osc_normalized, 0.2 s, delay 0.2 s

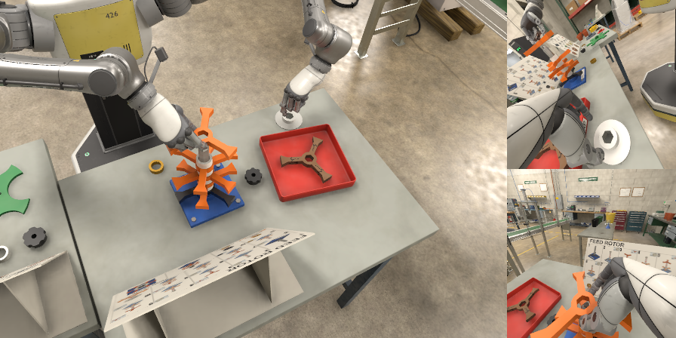R 638 93 259, 0 54 -84, 100 0 0, 25, tips 13 18 134, 16 70 135, 7 48 68, -11 47 60. L 504 456 69, 0 0 -100, -26 96 0, 36, tips 13 -15 134, 16 -87 136, 7 -47 80, -11 -44 71. Base. Camera 1185 -100 997, -47 30 -83, 46 89 6

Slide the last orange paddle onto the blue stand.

[0.004, 0.002, -0.091, 0.000, 0.000, 0.000, 0.81, 0.000, 0.000, 0.000, 0.000, 0.000, 0.000, 0.000, 0.000, 0.000, 0.000, 0.000, 0.000, -0.026, -0.009, -0.103, 0.000, 0.000, 0.000, 0.31, 0.000, 0.000, 0.000, 0.000, 0.000, 0.000, 0.000, 0.000, 0.000, 0.000, 0.000, 0.000, 0.000, 0.000, 0.000]
